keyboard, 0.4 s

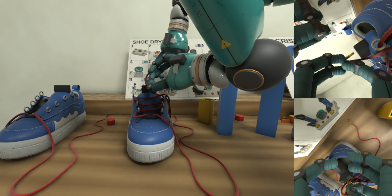R 61 15 429, -22 98 3, 70 18 -69, 17, tips 0 -18 129, 12 17 130, -12 17 130. L 12 -4 374, -61 4 79, -49 77 -41, 0, tips 0 6 129, 12 -5 131, -12 -2 130. Base. Head 0 10. Camera 156, 0 17 98, 100 0 0

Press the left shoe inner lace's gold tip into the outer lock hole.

L> d1 f3
